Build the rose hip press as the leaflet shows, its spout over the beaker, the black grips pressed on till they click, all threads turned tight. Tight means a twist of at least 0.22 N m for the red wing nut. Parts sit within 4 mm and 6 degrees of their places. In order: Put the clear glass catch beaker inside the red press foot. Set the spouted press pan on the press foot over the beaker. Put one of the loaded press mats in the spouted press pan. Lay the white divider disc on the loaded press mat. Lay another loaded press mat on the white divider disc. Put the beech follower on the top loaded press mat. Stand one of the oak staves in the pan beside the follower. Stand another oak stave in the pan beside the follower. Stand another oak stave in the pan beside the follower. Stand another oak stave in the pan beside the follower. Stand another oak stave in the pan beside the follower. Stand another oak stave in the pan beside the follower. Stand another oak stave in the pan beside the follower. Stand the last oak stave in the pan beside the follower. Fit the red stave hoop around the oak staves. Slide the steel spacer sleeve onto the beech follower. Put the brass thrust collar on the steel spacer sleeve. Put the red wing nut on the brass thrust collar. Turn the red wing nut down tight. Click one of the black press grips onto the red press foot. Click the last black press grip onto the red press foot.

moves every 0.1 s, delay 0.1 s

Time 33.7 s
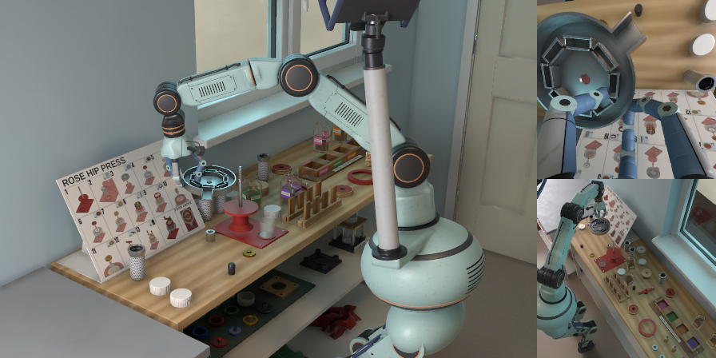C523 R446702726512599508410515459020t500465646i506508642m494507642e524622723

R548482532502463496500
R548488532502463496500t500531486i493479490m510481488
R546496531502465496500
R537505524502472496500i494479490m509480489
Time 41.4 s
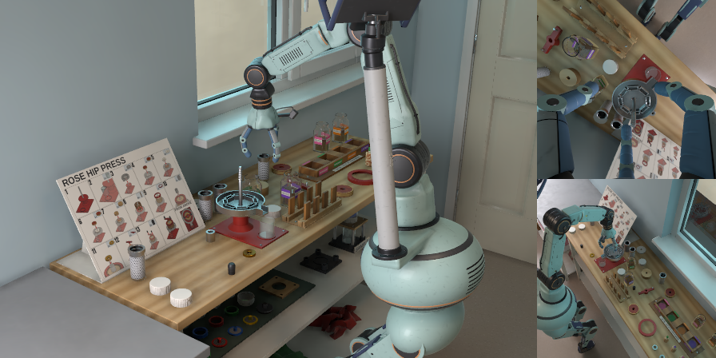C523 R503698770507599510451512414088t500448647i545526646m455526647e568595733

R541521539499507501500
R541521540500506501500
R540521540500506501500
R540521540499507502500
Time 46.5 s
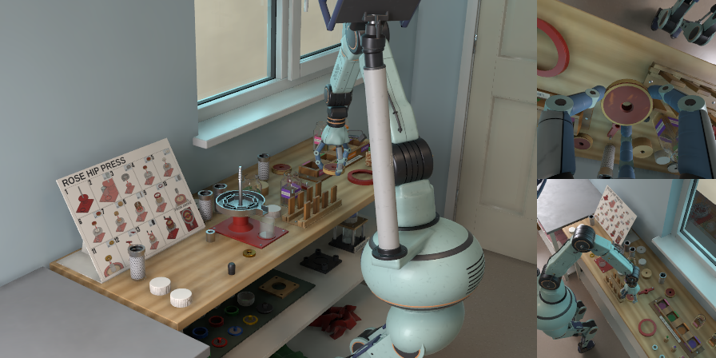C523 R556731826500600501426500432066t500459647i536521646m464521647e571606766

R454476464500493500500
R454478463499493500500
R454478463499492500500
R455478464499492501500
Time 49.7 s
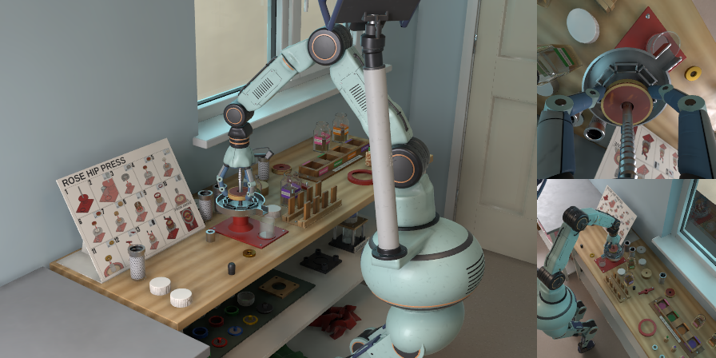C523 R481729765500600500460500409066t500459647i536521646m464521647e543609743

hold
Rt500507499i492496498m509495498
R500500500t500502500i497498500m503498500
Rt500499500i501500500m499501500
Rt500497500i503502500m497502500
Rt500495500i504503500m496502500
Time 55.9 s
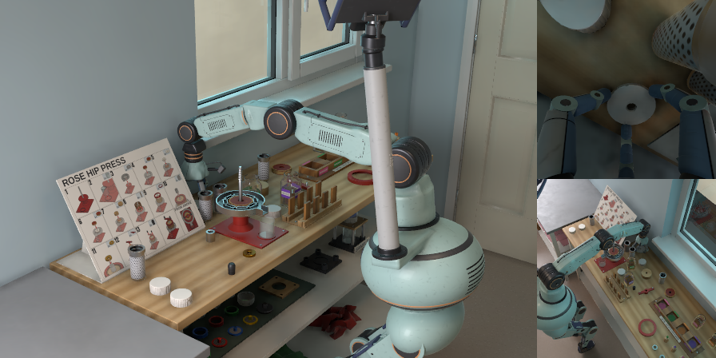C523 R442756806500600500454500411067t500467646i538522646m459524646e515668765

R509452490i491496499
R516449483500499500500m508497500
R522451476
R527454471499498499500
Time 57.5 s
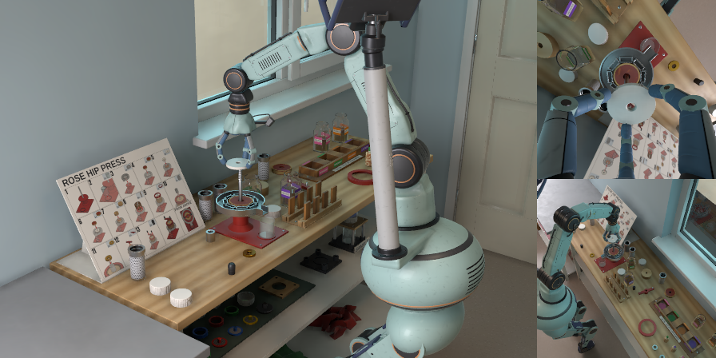C523 R482702765500600500459500409067t500467646i538522647m459523647e555601738

Ri491497498m509497498
R500501501
R502503505500499502500
R504505508499500503500
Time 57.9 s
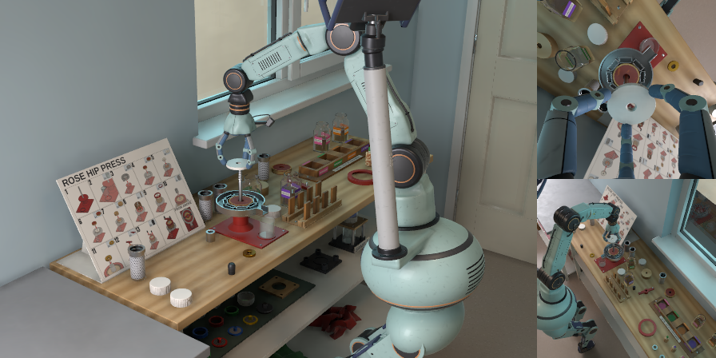C523 R482702765500600500460500409067t500467646i538522647m459524646e555601738

R504506506499500502500
R501507502
R500508500
R500510500
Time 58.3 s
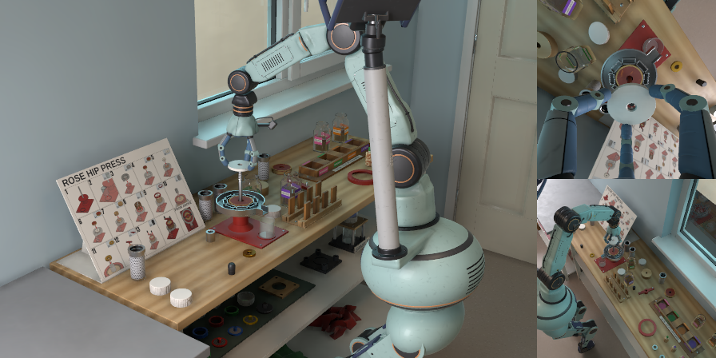C523 R483705767497600499460498408067t500467646i538522646m459524646e555601739

R500520500
R500530500
R499538500
R499541500
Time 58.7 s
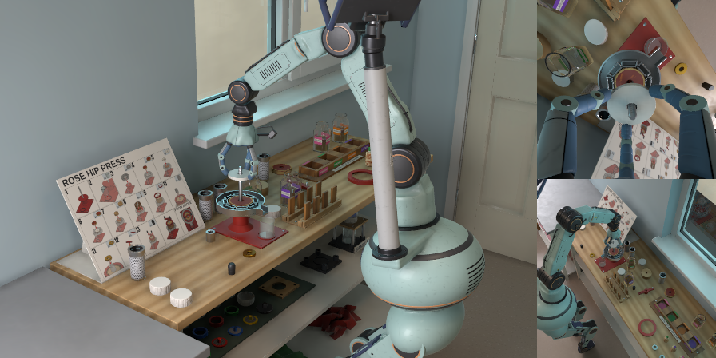C523 R483714767498600499460498408067t500467646i538522646m459524646e552603740

R500536500
R500527500
R500514500t500505499i491494499m505496500
Rt500504499i491494499m503497500
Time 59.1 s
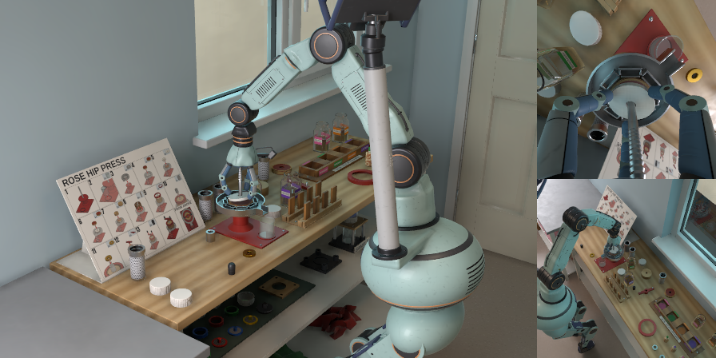C523 R483729767498600499460498408058t500471645i536522646m466521645e544609743

R499501501t500503500
hold
hold
hold
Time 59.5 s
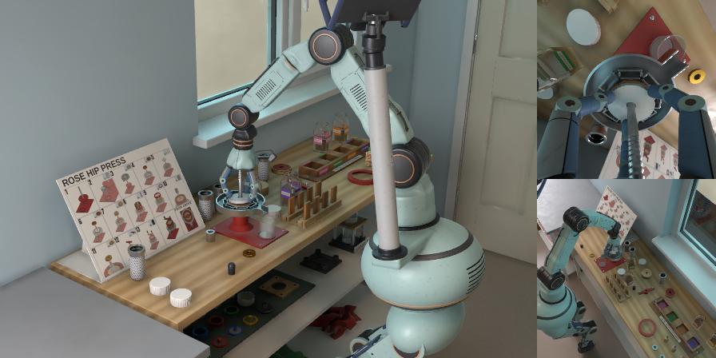C523 R483730767497600499460498408054t500473645i537521646m468519645e544609744

hold
hold
hold
R500500500
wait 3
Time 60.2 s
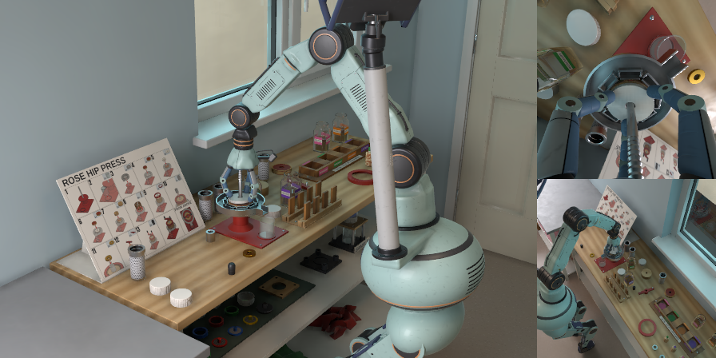C523 R483730767497600499460498408054t500473645i536520646m468519645e544609743

R500500500
hold
Rt500504499i490494498m503498500
Rt500505499
Rt500504499
Rt500498501i495498500m499500501
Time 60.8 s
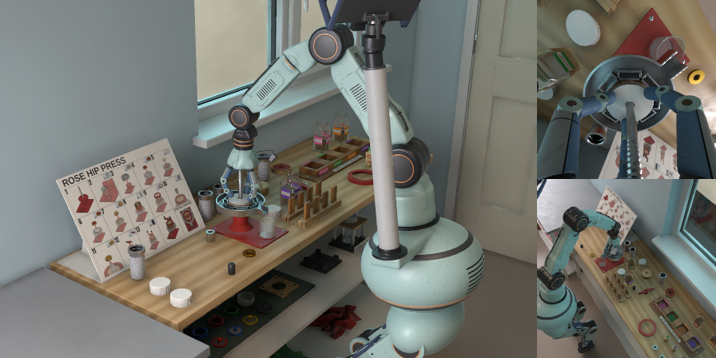C523 R483730767497600499460498408048t500475645i532518646m470518645e544609743

Rt500485502i503503500m492504501
Rt500474503i511507501m486508502
Rt500474501i513509500m485509501
Ri511507500
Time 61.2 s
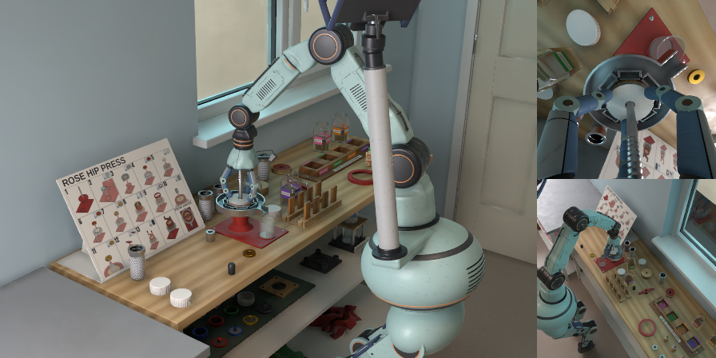C523 R483730767497600499460498408061t500464647i534520646m465520646e544609743

R500500500
hold
hold
R500492501
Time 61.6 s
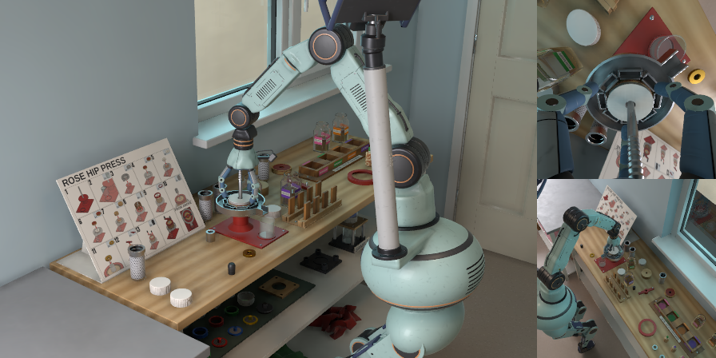C523 R483730767497600499460498408088t500448646i545526646m455526647e544609743

R499480503
R500476516500502500500
R502479535500503500500
R503486549500504500500
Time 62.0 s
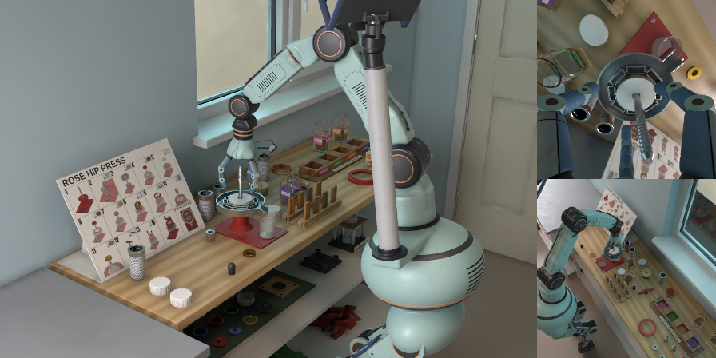C523 R483722772497600499458498409089t500448646i545526646m455526647e547607743

R503492554500505499500
R503495555500505499500
R503496555501504499500
R503497549501504499500
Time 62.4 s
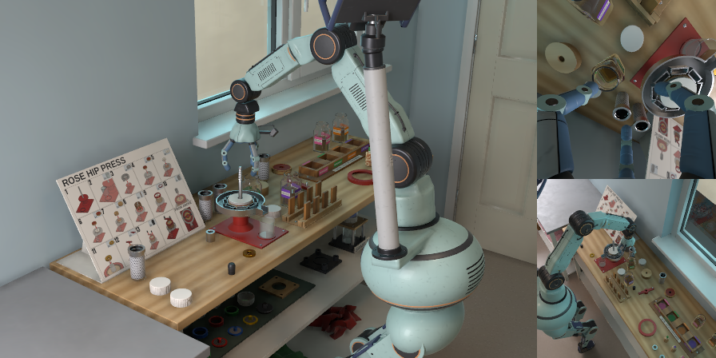C523 R484719796498600499452498412089t500448646i545526646m455526647e547611752

R502498541501503500500
R502499527501502500500
R501499511
hold
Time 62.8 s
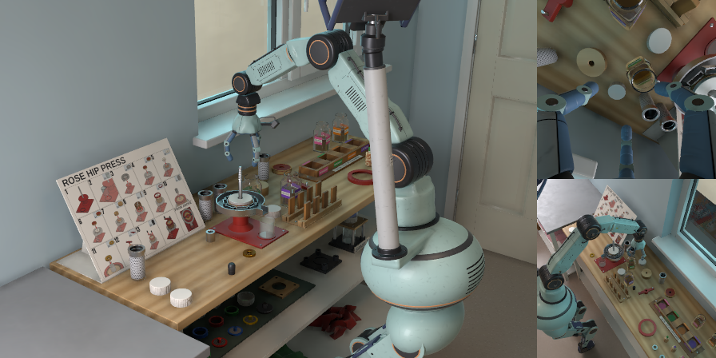C523 R485718811499600499449499414089t500448646i545526646m455526647e545616760

hold
hold
B500498500
B499494500
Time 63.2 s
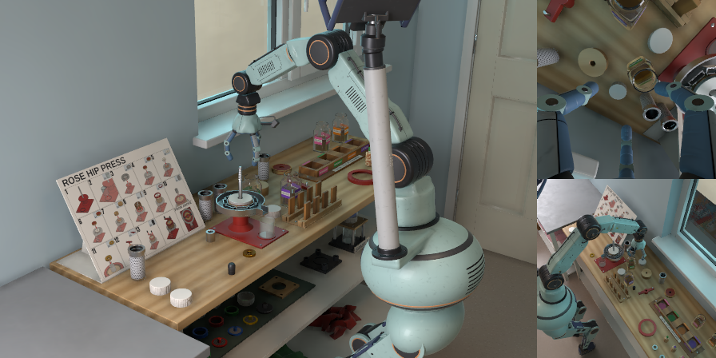C523 R485718811499600500449499414089t500448646i545526646m455526647e545617760

B498487500
B497481500
B496475500
B495471500
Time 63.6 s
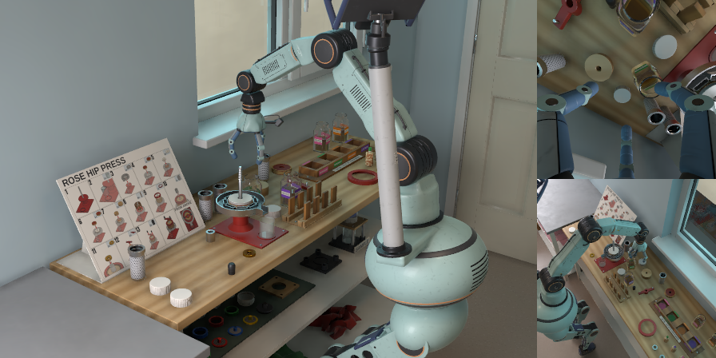C523 R489718816499600500449499414089t500448646i545526646m455526647e548616764

B495468500
B495467500
B494466500
B494467500
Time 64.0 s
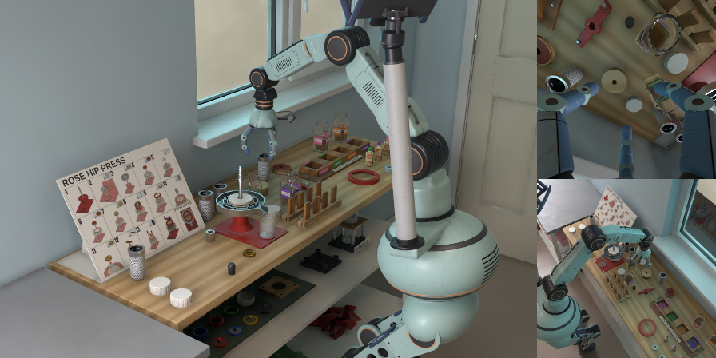C523 R500718826499600500449499414089t500448646i545526646m455526647e558616773

B495469500
B496472501
B496476501
B497481500
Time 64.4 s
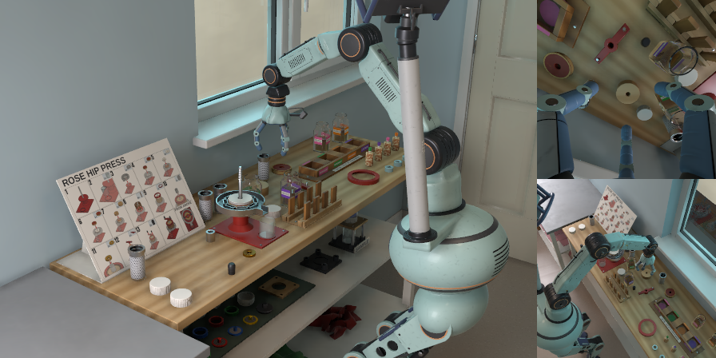C523 R509718835499600500449499414089t500448646i545526646m455526647e568616783

B498486500
B499493500
hold
hold
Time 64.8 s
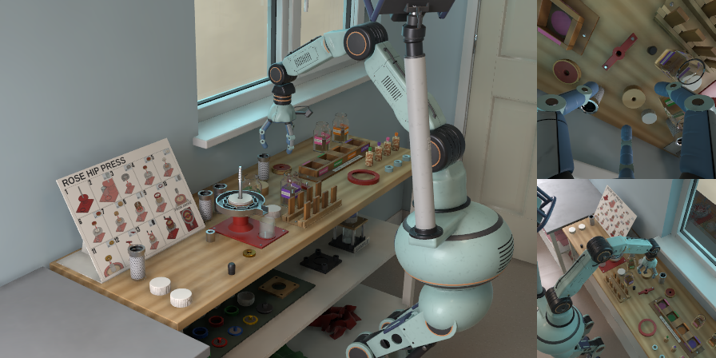C523 R513718839499600500449499414089t500448646i545526646m455526647e573616788

hold
hold
hold
hold
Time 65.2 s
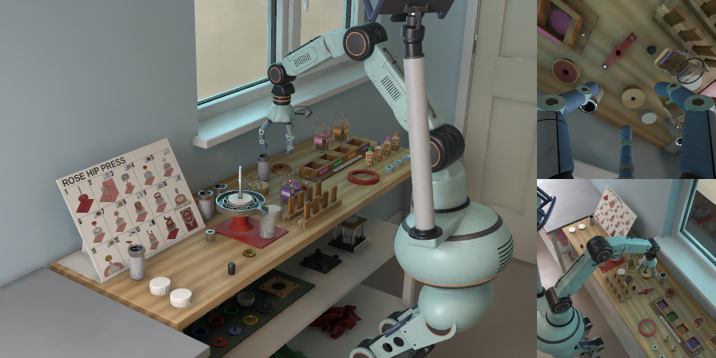C523 R513718839499600500449499414089t500448646i545526646m455526647e573616788

hold
R501504512500501500500
R502508526500502500500
R502512538500503500500
R502514546500504500500
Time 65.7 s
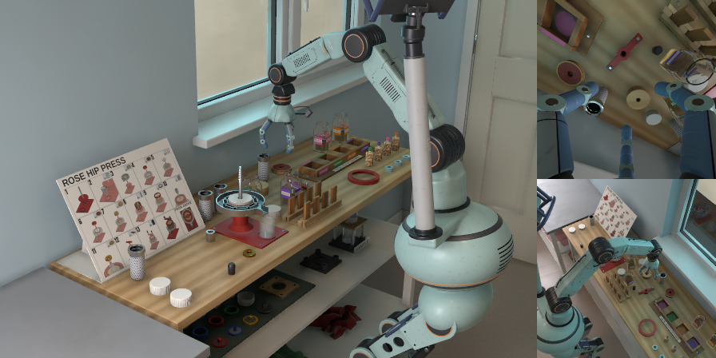C523 R513720844499600500448499415089t500448646i545526646m455526647e572619791

R503517550500504500500
R503519551501504500500
R503525549501504499500
R503530544501504499500
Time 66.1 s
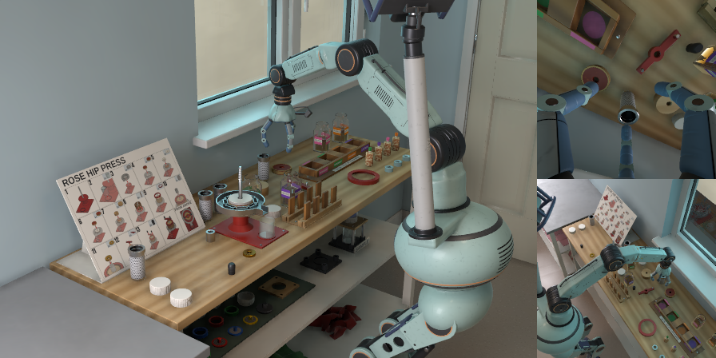C523 R514726862499600499443499418089t500448646i545526646m455526647e569635804

R503537535501503500500
R502540525501502501500
R500534514501502500500
R500526506
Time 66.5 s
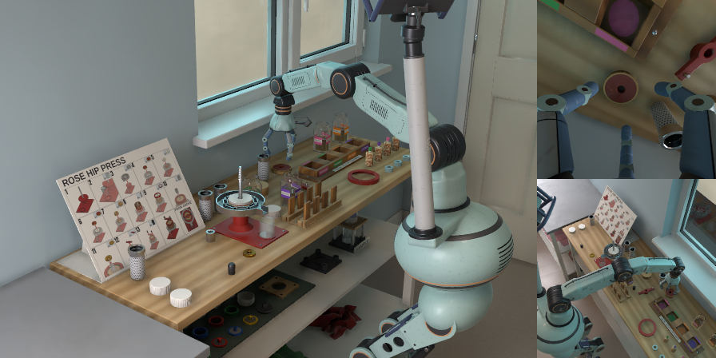C523 R515742881500600500439500421089t500448646i545526646m455526647e567656815

R499513501
R500504500
hold
R500500500
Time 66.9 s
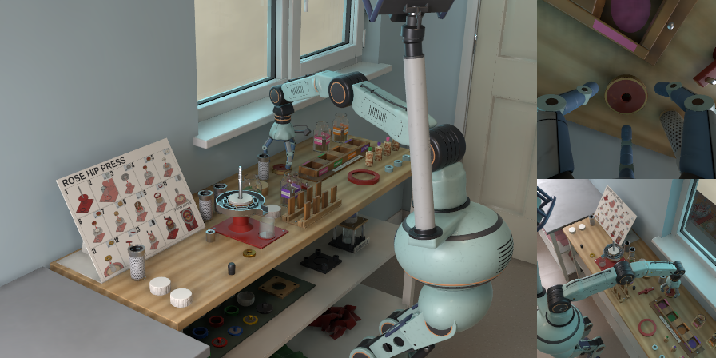C523 R515749882500600500438500422089t500448646i545526646m455526647e566662817

R499501500
R499508500
R499515501
R499517501
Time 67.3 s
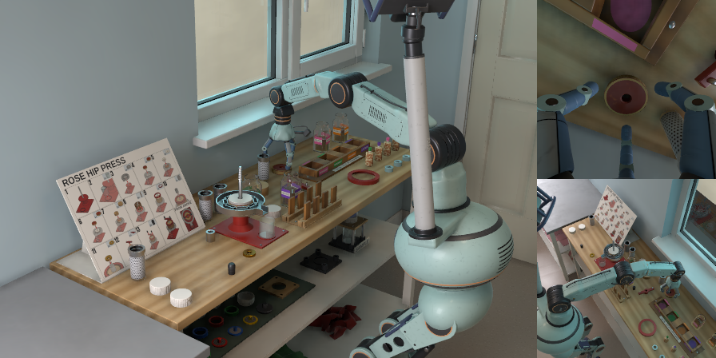C523 R515751882500600500438500422089t500448646i545526646m455526647e566663817

R499513501
R500508500
hold
hold
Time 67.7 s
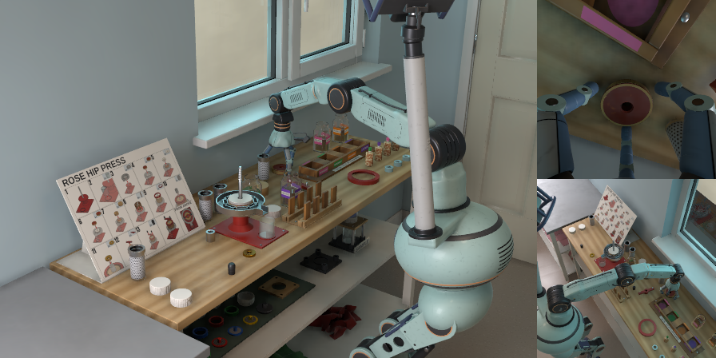C523 R515756883500600500438500421089t500448646i545526646m455526647e566667817

Rt500505500i496497500m504497500
hold
Rt500505500i496497500
Rt500505500i496497500m505498500
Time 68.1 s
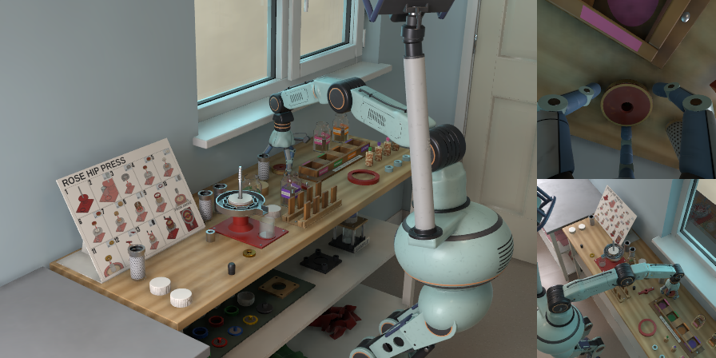C523 R515756883500600500438500422082t500452646i542524646m457525647e566666817

Rt500505500i496498500m505498500
Rt500505500i496498500
Rt500505500i496498500m504497500
Rt500505500i496498500m504497500
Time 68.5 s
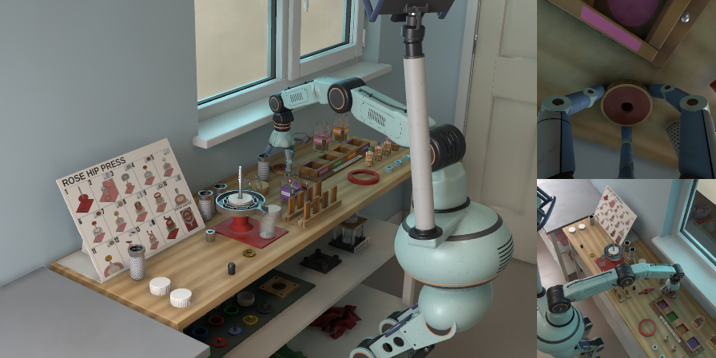C523 R515756883500600500438500422073t500456646i539522646m460523646e566666817

Rt500499500i500500501m504497500
Rt500501500i498499500m502499500
Rt500505499i493496499m506496499
Rt500510498i489493497m510494498
R500494500t500510498i488493497m512494498
R500482500
R499466497500499500500m511494498
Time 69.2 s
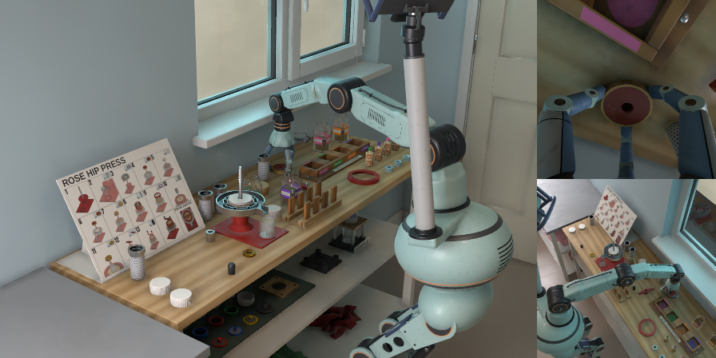C523 R515756883500600500438500422068t500459646i536521646m462522646e566666817

R498453492500498500500
R495448483500497500500i489493498
R492450472500496500500
R488458460499496500500
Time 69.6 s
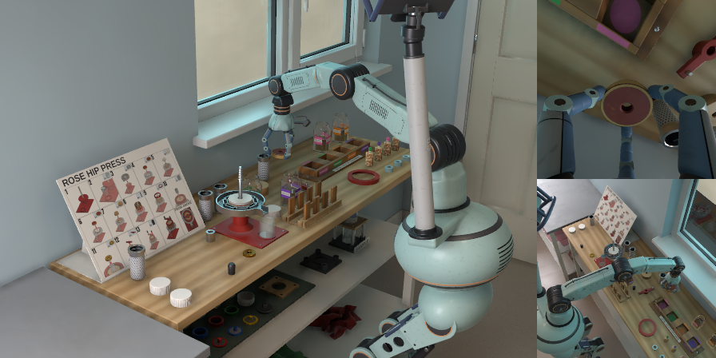C523 R514737879500600501440500420068t500459646i536521646m463522646e567652813

R485468450499495500500
R484477445499495500500
R483482443500495500500
R483485443500494499500
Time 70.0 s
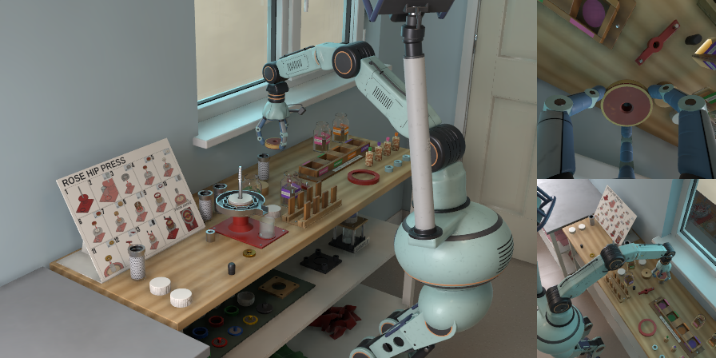C523 R508722858500600500446500416068t500459646i537521646m463522646e567632800

R483485442499494499500
R483485442499495500500
R483484442499495500500
R483484443499495500500
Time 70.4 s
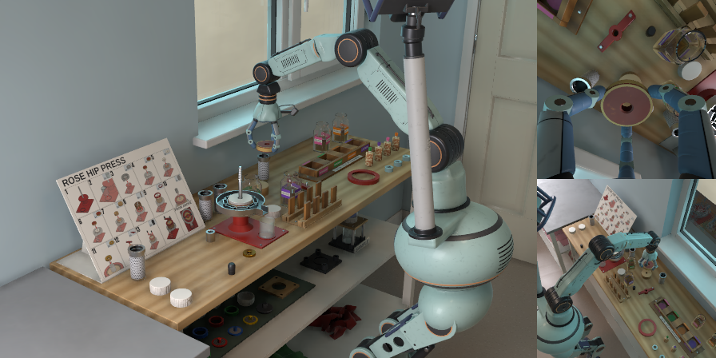C523 R501715832500600501453501412068t500459646i537521646m463522646e567620786

R483485443499495500500
R483485442499494500500
R483485442499494500500
R483485442500495500500
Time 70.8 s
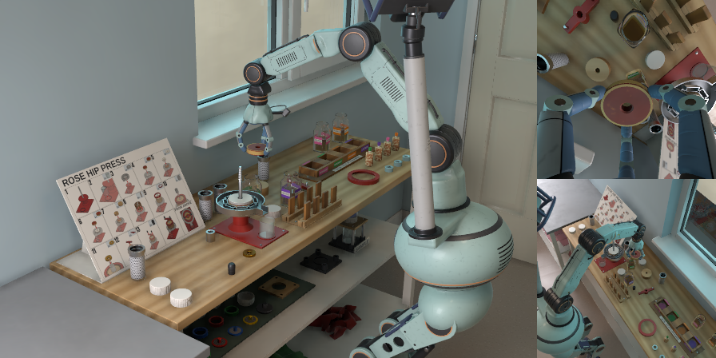C523 R493708807500600500461500408068t500459646i537521646m463522646e567613774

R483485443500495500500
R483486443499495500500
R483489445499495500500
R486495454499495500500
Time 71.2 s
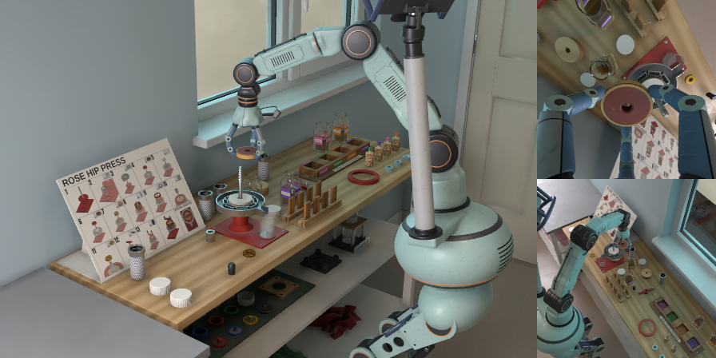C523 R486702781500600501468501405068t500459646i537521646m463522646e567611764

R490504466m510493498
R494507480499498500500
R498504492
hold
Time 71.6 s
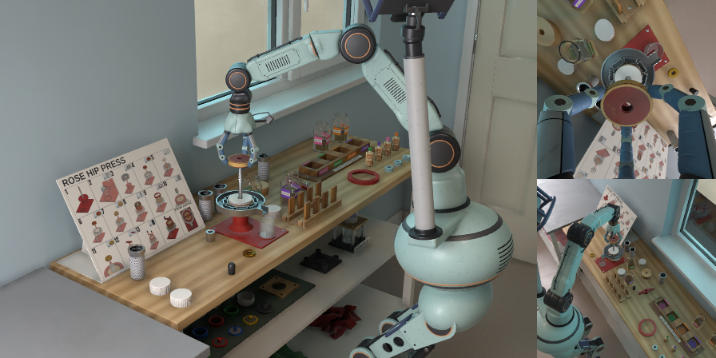C523 R482702765500600500473500404068t500459646i536521646m463522646e564612758

hold
hold
R500502500
R501505500
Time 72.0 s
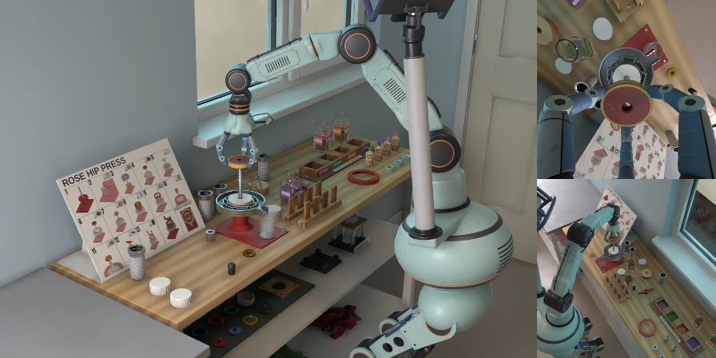C523 R482702765500600500474500404068t500459646i536521646m463521646e564612758

R501506501
R500507501
R500508500
R500510500
